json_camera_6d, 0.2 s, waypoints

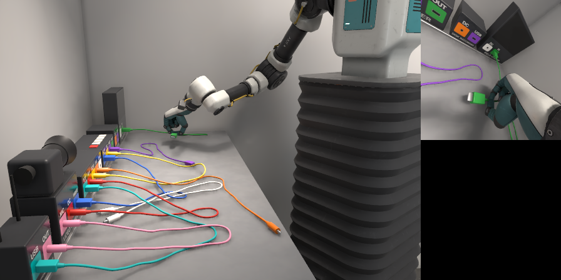R -131 -17 1265, -2 89 46, -89 -23 40, 0, tips 18 40 106, 20 48 107, 6 45 62, -10 43 56, -22 42 51. Base. Camera 1132, 0 -96 -26
{"arm": {"position": [-0.131, -0.017, 1.265], "rotation": [-0.458, 0.403, -0.793, -0.889, -0.228, 0.398], "gripper": 0.000, "thumb": [0.018, 0.040, 0.106], "index": [0.020, 0.048, 0.107], "middle": [0.006, 0.045, 0.062], "ring": [-0.010, 0.043, 0.056], "little": [-0.022, 0.042, 0.051]}, "base": [0.000, 0.000, 0.000]}

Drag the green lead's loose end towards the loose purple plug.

{"arm": {"position": [-0.103, -0.009, 1.253], "rotation": [-0.686, 0.299, -0.664, -0.726, -0.334, 0.601], "gripper": 0.000, "thumb": [0.022, 0.066, 0.086], "index": [0.026, 0.025, 0.085], "middle": [0.006, 0.045, 0.062], "ring": [-0.010, 0.043, 0.056], "little": [-0.021, 0.041, 0.051]}, "base": [0.000, 0.000, 0.000]}
